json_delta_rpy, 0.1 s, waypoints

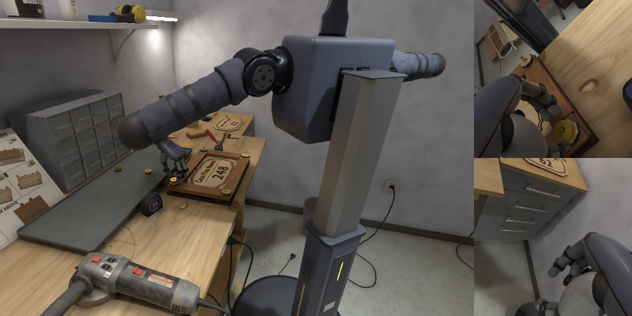R 453 -430 163, 0 0 -100, 98 19 0, 18, tips 15 24 125, 15 69 126, 6 44 74, -9 40 66, -21 39 60. L 310 403 81, 0 0 -100, 76 65 0, 31, tips 15 -25 124, 24 -71 125, 7 -71 124, -10 -40 65, -21 -39 59. Base. Camera -552 576 586, 80 -40 -45, -43 -90 4

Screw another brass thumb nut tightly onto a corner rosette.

{"right": {"position": {"x": -0.1, "y": -0.1, "z": 0.0}, "rotation": {"roll": -0.5, "pitch": 0.1, "yaw": 0.6}, "thumb": {"thumb_x": -0.2, "thumb_y": 0.4, "thumb_z": 0.0}, "index": {"index_x": -0.3, "index_y": -0.6, "index_z": -0.1}, "middle": {"middle_x": -0.1, "middle_y": 0.2, "middle_z": 0.3}, "little": {"little_x": 0.7, "little_y": 0.0, "little_z": -1.7}}, "left": {"position": {"x": 8.6, "y": -1.8, "z": 25.4}, "rotation": {"roll": 0.1, "pitch": -0.1, "yaw": 4.5}, "grip": 0.39, "thumb": {"thumb_x": 0.0, "thumb_y": 4.5, "thumb_z": 0.2}, "index": {"index_x": 0.5, "index_y": -1.3, "index_z": 0.0}, "middle": {"middle_x": 0.0, "middle_y": -2.2, "middle_z": 0.5}, "ring": {"ring_x": 0.0, "ring_y": 0.0, "ring_z": 1.0}, "little": {"little_x": 0.2, "little_y": 0.1, "little_z": 1.3}}, "base": {"forward": 0.0, "left": 0.1, "turn_left": 0.0}}
